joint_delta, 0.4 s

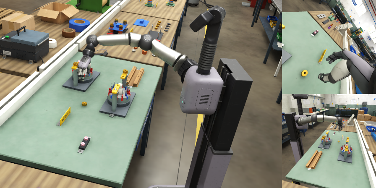R joints 114 36 48 49 -24 -67 -68, 622 -221 183, 0 0 -100, 45 89 0, 44, tips 13 11 104, 20 67 105, 5 68 105, -8 34 55. Torso joints 775. Base. Camera 536 1289 1000, -13 -85 -51, -99 9 11

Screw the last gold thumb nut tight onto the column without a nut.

R393508501515519597432501t500500500i500501500m500500500r500500500 B500500500
